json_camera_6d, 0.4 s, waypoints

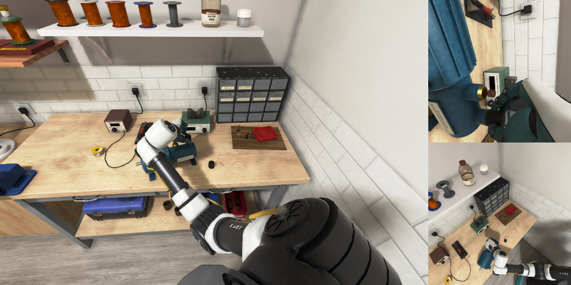R -114 -17 757, 55 31 77, -52 -59 61, 19, tips 16 30 123, 25 64 126, 9 65 126, -10 43 56, -22 42 51. Base. Head -46 42. Camera 1465, 2 -73 -68
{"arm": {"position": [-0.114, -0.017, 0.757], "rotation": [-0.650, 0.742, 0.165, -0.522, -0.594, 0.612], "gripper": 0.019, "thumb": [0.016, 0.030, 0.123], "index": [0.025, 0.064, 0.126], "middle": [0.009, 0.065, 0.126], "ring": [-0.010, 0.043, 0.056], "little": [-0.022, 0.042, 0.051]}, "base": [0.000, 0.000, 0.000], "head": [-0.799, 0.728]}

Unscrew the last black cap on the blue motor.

{"arm": {"position": [-0.114, -0.016, 0.757], "rotation": [-0.621, 0.772, 0.132, -0.580, -0.567, 0.585], "gripper": 0.004, "thumb": [0.019, 0.069, 0.103], "index": [0.020, 0.040, 0.116], "middle": [0.005, 0.043, 0.115], "ring": [-0.010, 0.042, 0.056], "little": [-0.021, 0.042, 0.051]}, "base": [0.000, 0.000, 0.000], "head": [-0.798, 0.728]}
